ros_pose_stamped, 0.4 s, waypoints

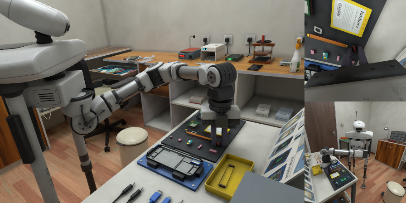R 743 -139 21, 0 0 -100, 100 -6 0, 18. Base. Camera 601 -732 419, -9 92 -38, 99 7 -9
pose: {position: {x: 0.7431, y: -0.1392, z: 0.0206}, orientation: {x: -0.728, y: -0.686, z: -0.002, w: 0.001}}
gripper: {position: 0.0183}
base: {forward: 0.0000, left: 0.0000, turn_left: 0.000}

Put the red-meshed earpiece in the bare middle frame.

gripper: {position: 0.0083}
base: {forward: -0.0001, left: 0.0001, turn_left: 0.000}
